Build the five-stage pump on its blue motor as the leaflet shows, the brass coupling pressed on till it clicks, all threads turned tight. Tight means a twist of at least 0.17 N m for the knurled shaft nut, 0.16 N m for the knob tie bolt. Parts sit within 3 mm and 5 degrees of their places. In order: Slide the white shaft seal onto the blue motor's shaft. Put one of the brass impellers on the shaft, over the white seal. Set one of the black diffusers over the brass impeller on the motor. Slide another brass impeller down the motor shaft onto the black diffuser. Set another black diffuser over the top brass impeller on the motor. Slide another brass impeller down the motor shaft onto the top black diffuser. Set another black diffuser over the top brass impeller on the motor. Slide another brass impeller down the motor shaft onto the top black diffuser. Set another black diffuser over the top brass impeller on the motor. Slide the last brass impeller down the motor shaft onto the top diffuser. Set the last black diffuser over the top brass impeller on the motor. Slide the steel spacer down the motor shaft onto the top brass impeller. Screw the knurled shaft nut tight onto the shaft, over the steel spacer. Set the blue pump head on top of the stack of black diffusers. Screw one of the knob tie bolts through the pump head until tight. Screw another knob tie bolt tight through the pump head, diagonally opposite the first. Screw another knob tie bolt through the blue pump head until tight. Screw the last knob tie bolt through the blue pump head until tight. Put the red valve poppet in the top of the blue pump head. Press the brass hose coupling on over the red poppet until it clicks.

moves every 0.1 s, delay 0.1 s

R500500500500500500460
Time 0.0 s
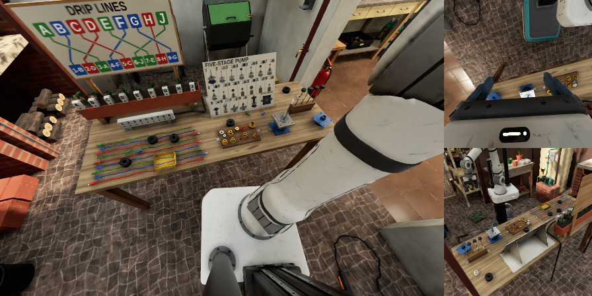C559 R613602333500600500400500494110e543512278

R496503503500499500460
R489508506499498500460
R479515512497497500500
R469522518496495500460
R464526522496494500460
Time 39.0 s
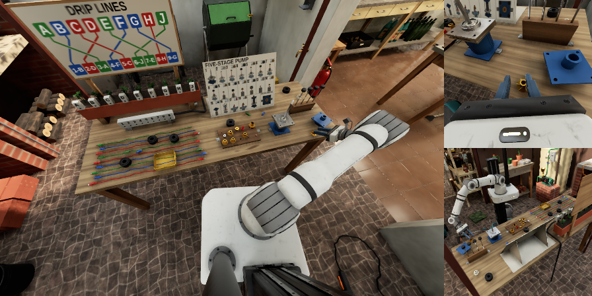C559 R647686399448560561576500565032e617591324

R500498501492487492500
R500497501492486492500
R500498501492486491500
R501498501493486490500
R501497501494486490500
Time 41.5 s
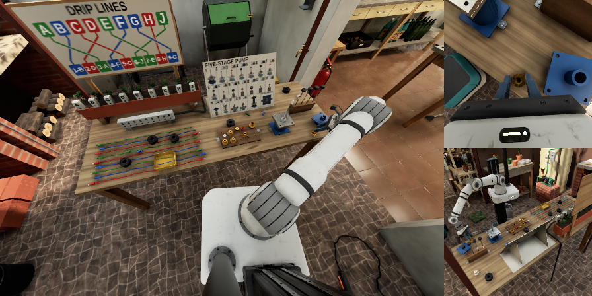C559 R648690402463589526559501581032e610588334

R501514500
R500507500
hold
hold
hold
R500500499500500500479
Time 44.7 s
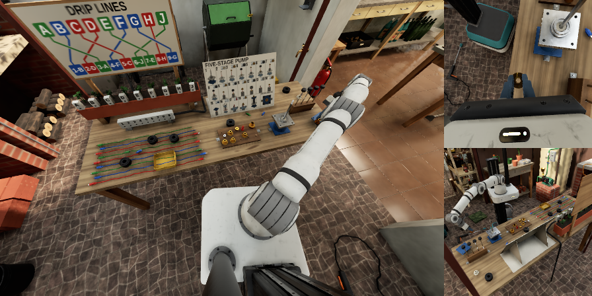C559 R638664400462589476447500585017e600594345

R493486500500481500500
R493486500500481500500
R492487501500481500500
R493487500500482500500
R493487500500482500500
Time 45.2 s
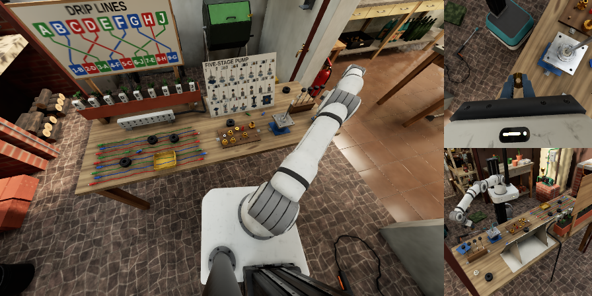C559 R635656400472589464421500561015e595587348

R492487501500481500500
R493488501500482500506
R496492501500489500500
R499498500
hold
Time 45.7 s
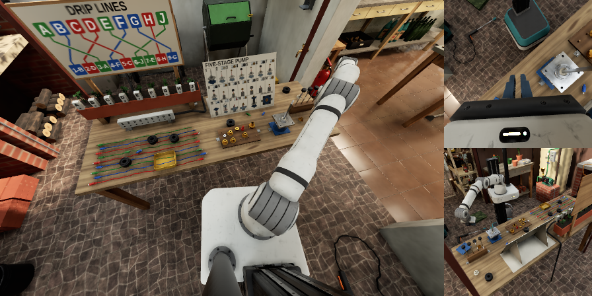C559 R632651401483589458407500537010e590581349

hold
R496500500500503500521
R492500501500507500500
R487501503500511500500
R484502504500515500500
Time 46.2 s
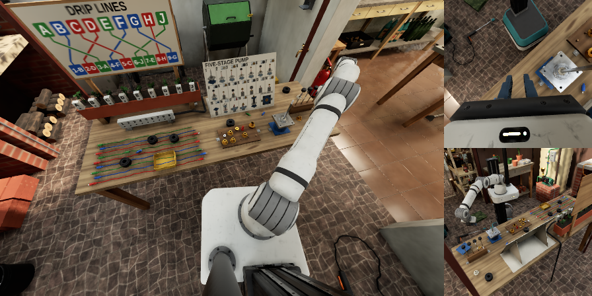C559 R629651401480589459410500543031e589579349

R482505506500517500500
R482506508500518500500
R483508510500519500500
R485509510500519500500
R487510511500518500500
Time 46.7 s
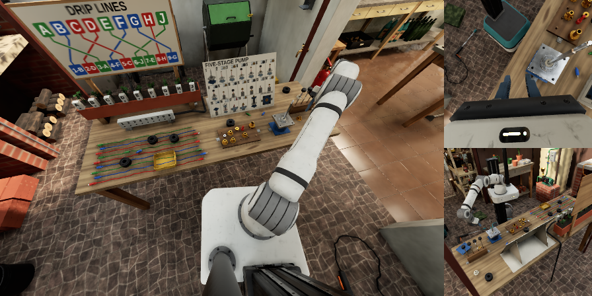C559 R620655405468589468429500570031e589578349

R489511513500518500500
R491513514500518500500
R493513514501518500500
R494513514501518500500
R496514514500519500500
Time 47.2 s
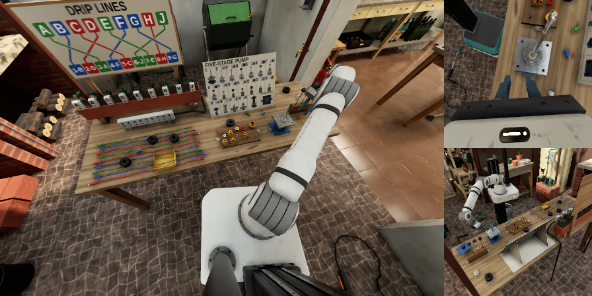C559 R614661412459589480457500590031e589580350

R498514514500519500500
R499514515501518500500
R500514514501518500500
R502514514500518500500
R504514514500518500500
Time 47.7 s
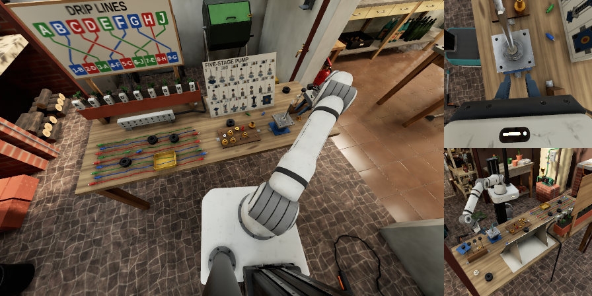C559 R614669419455589494487500599031e591584350

R505514514500518500500
R506513514501519500500
R508513514501519500500
R510513513500518500500
R512512512500518500500
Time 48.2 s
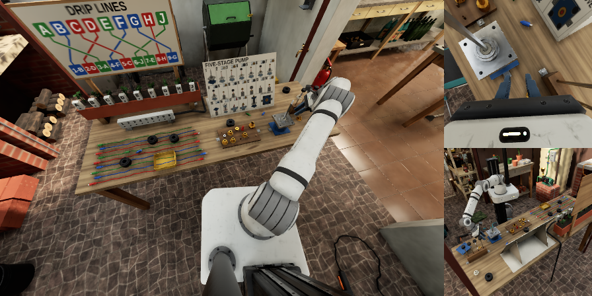C559 R617677428456589511525500597031e593590350

R514510511500518500500
R515509510501518500500
R516509508501519499500
R517507506500519499500
R518504505500517500500
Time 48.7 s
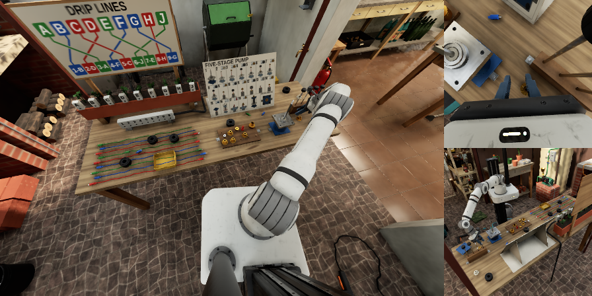C559 R625682433463589526557500582031e596593349

R518503503500515500500
R514501502500512500500
R509500501500508500500
R504500500500504499500
hold
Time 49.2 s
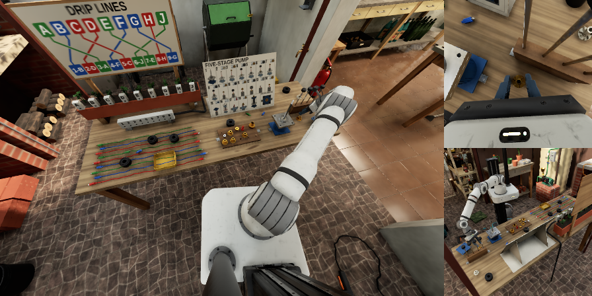C559 R632684434469589533574501567031e597593348

R500499500
hold
hold
R500500499501503500500
R501500498501507500500
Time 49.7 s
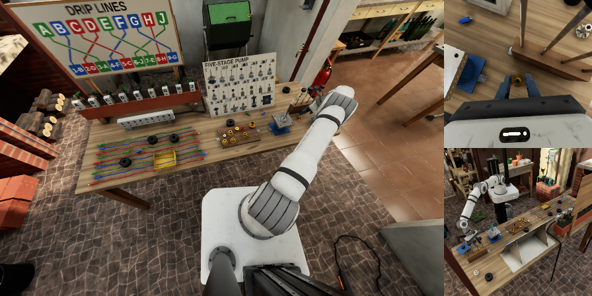C559 R632684434470589533574500567031e597593348

R501499498500511500500
R500500500500515501500
R500500501500517500500
R501500500499517500500
R501499500500517500500
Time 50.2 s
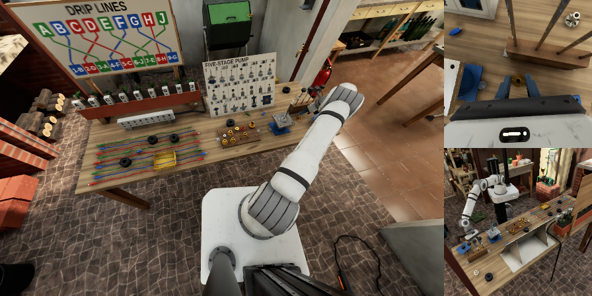C559 R633684434479589541589500546031e595584346

R500500501500518500500
R500500500500518500500
R501499500500518500500
R501499500500518500500
R501500500500517500500
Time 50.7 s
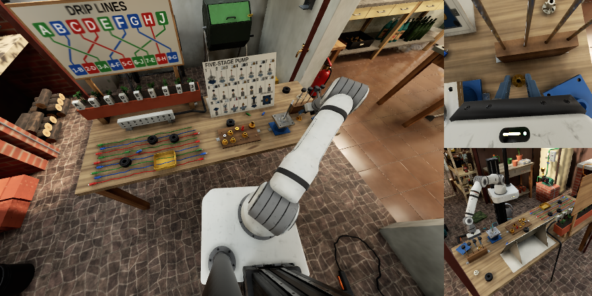C559 R633684434493589545599501514031e592577346

R500500500499517500500
R501500499499518499500
R501499500500517499500
R501500499500515500500
R500500499500511500500
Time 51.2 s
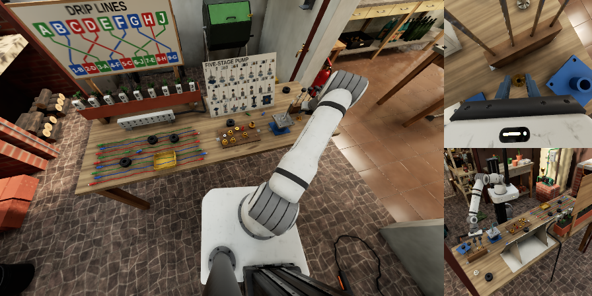C559 R634683434508589545598500482031e588573347

R500500499500507500500
R500499500500504500500
hold
R500500500
hold
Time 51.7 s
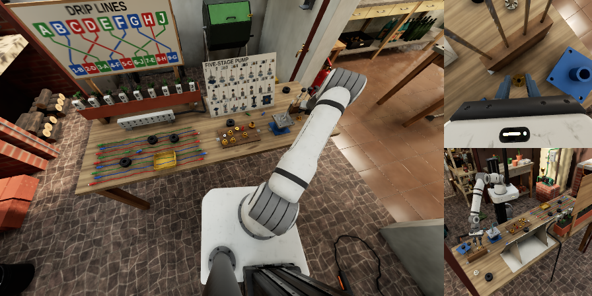C559 R634684434512589544596500472031e587572348

R500501500
R500506499
R500512499
R500518499
R500519499
R500516499
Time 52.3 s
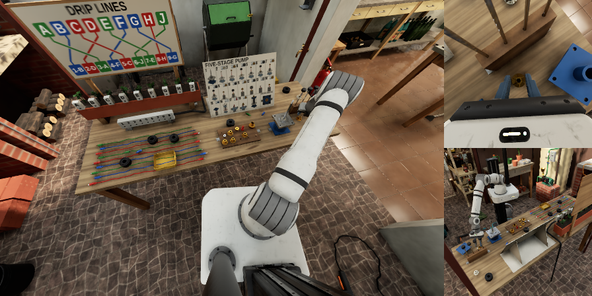C559 R634690434512589544596500472031e588577349

R500511499
R500505500
R500501500
hold
hold
R500500500500500500496
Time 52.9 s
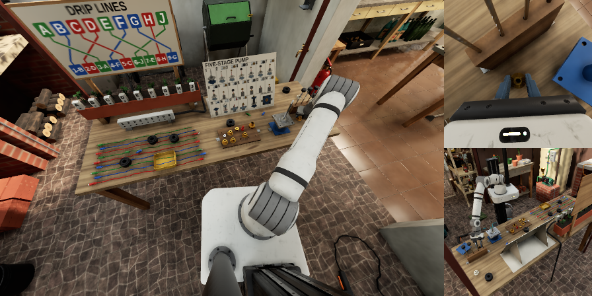C559 R634694434512589544596500472031e588579350

hold
hold
R500499500500500500496
hold
R500500500500500500496
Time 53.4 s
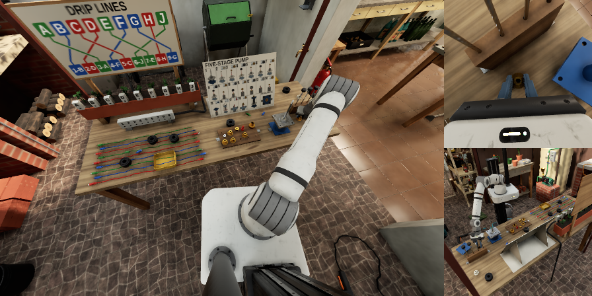C559 R634694434512589544596500472023e588579350

hold
R500500499500500500496
hold
R500499500500500500496
hold
R500500500500500500496
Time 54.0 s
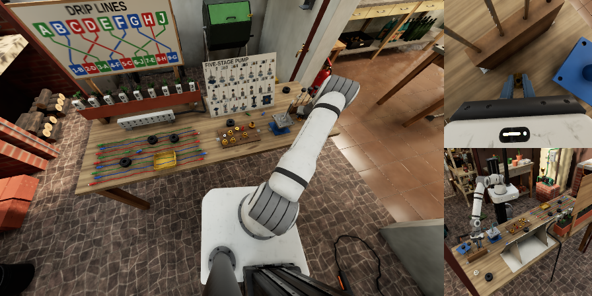C559 R634694434512589544596500472017e588579350

R500496500
R500490500
R500486499
R500485499
R500489500
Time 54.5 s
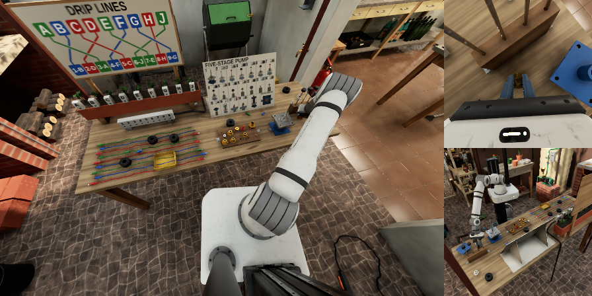C559 R634689434512589544596500472017e588575349

R500494500
hold
hold
hold
R497495499500497500500
R494488497500493500500
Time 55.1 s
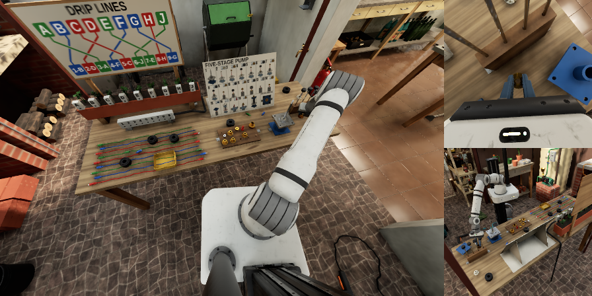C559 R633687434512589544596500473017e587574348

R490480494500488500500
R487475493500485500500
R485471492500483500500
R484470491500481500500
R485469491500481500500
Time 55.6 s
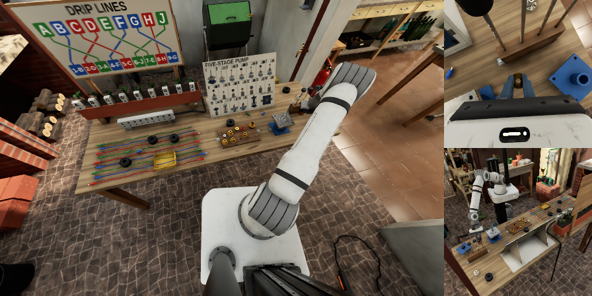C559 R627675430501589545600500498017e585562342

R485469491500481501500
R485470491500482501500
R485470490500482500500
R485470490500481500500
R484469490499481501500
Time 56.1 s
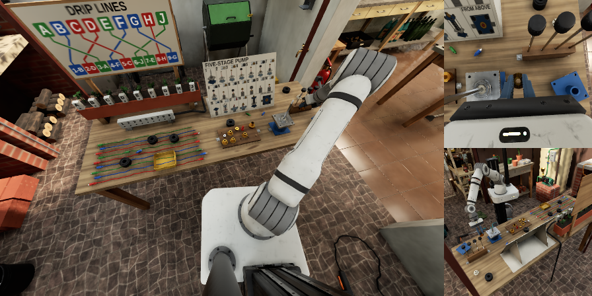C559 R619658425486589543594499533017e583552336

R485469491499481501500
R485470490500481500500
R485470490500482500500
R485470490500482500500
R486471490500482500500
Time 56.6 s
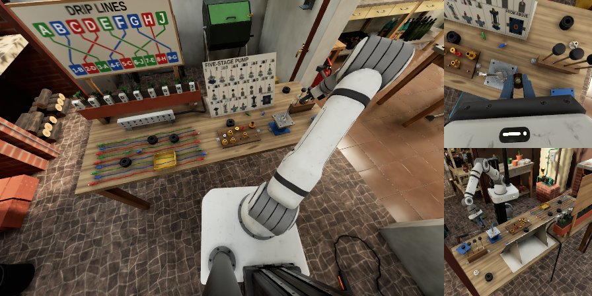C559 R611642420472589535577500563017e579545331

R487473491500484501500
R490480493500488501500
R494487496500492500500
R497493498500495500500
hold
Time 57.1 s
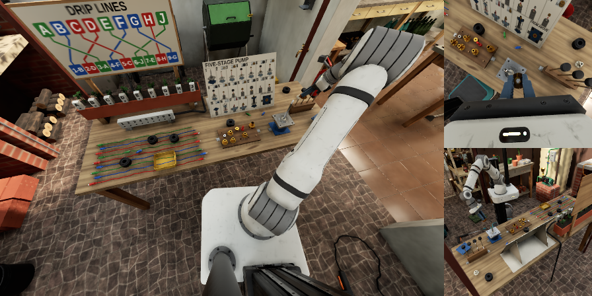C559 R605631416464589528560500580017e577542329

hold
hold
R491502498500501500500
R482503497
R475503496500501500500
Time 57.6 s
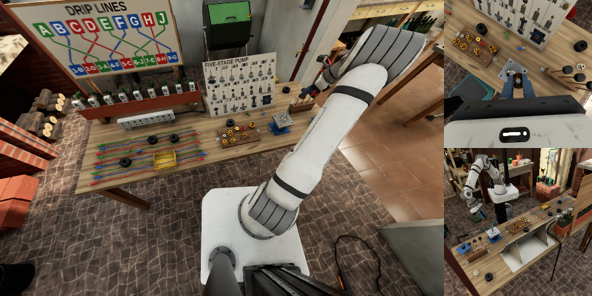C559 R602631415464589528560500580017e575540329

R474504495
R482509496
R493512499
R499516500
R500517500
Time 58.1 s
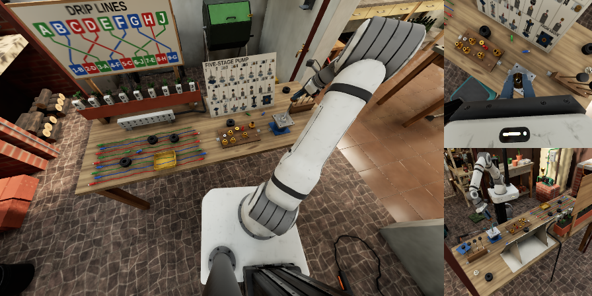C559 R594637414464589528561500579017e572538329

R499519500
R500522500
R500529500
R500536500500501500500
R500539500
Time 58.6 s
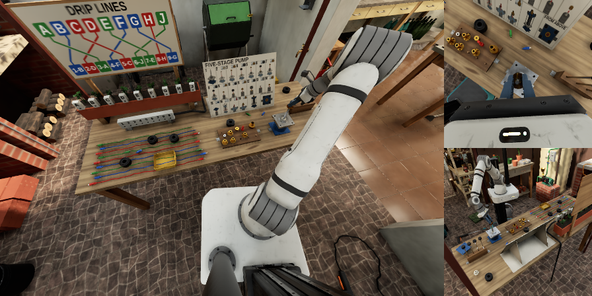C559 R594652414464589528561500579017e575544334

R500539500
R500534500
R500529500
R500521500
R500514500
